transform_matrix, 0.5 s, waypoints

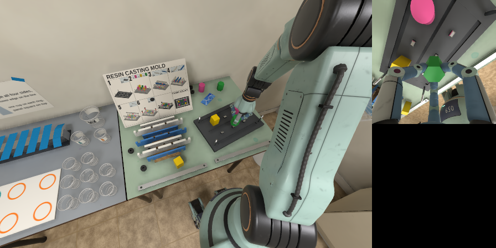R 358 -207 906, -1 5 -100, -98 -20 0, 31, tips 0 -24 145, 21 12 145, -21 12 145. Base. Camera 38 187 1515, 51 -18 -84, -33 -94 0
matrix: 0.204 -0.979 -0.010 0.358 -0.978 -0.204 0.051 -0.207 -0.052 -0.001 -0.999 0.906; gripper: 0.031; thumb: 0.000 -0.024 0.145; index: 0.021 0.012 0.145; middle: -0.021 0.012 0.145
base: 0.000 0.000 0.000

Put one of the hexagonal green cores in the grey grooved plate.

matrix: 0.170 -0.986 -0.001 0.358 -0.985 -0.170 0.021 -0.208 -0.020 -0.003 -1.000 0.895; gripper: 0.017; thumb: 0.000 0.000 0.132; index: -0.008 -0.005 0.127; middle: 0.009 -0.007 0.125
